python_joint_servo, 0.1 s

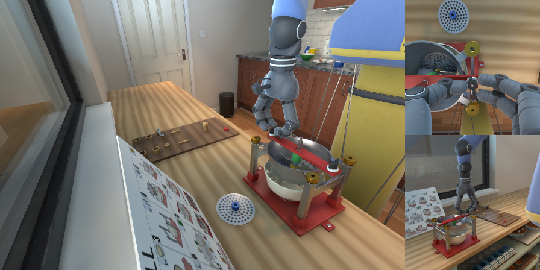R joints 106 22 -125 121 -58 -2 -74, 597 -59 171, 0 0 -100, -20 -98 0, 16, tips 0 -20 159, 15 18 160, -15 19 160. Torso joints 911. Base. Camera 1030 261 455, -44 -75 -49, -84 54 -6
arm.servo_j([1.850, 0.380, -2.190, 2.115, -1.006, -0.032, -1.298])
arm.gripper.move(0.016)
arm.move_thumb(0.000, -0.020, 0.159)
arm.move_index(0.015, 0.018, 0.160)
arm.move_middle(-0.015, 0.019, 0.160)
torso.move(0.911)
base.move(0.000, 0.000, 0.000)

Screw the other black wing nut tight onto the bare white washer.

arm.servo_j([1.849, 0.379, -2.190, 2.113, -1.006, -0.028, -1.308])
arm.gripper.move(0.010)
arm.move_thumb(0.000, -0.019, 0.159)
arm.move_index(0.015, 0.013, 0.160)
arm.move_middle(-0.015, 0.014, 0.160)
